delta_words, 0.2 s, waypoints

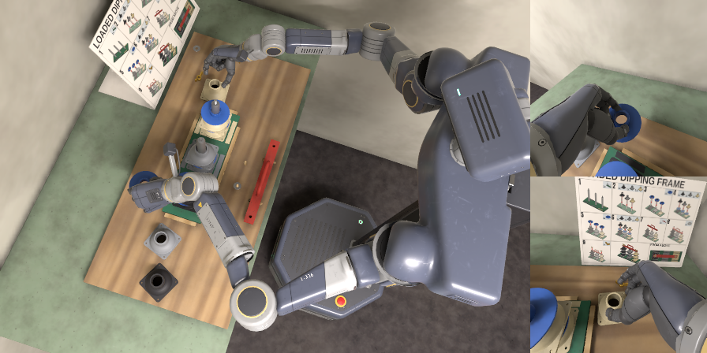R -31 1242 747, -30 87 -40, -79 0 61, 35, tips 15 12 124, 15 82 126, 6 43 74, -10 40 66, -22 39 60. L -206 1181 373, -22 87 45, 90 1 44, 15, tips 15 -25 124, 15 -68 125, 6 -43 67, -9 -40 59, -21 -40 54. Base. Camera 1343, 9 94 32, 100 -10 0

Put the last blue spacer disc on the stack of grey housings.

R right 0 tipaway 0 open 1t500499500i500500500m500500500r500500500l501500500 L right 30 up 32 away 26 cw 4 close 15t501485496i502516496m500500499r500499498l500500499 B500500500
